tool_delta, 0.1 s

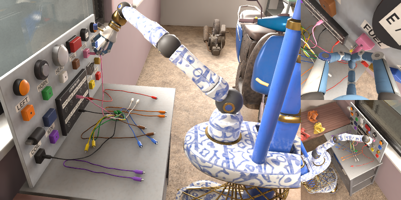R -261 468 1228, -57 80 -21, -21 11 97, 0, tips 0 -7 133, 7 3 130, -6 6 134. Base. Camera 742, 0 51 86, 100 -1 0

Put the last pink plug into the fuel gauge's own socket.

R505502503497506500500t500513490i488493490m515488485 B500500500
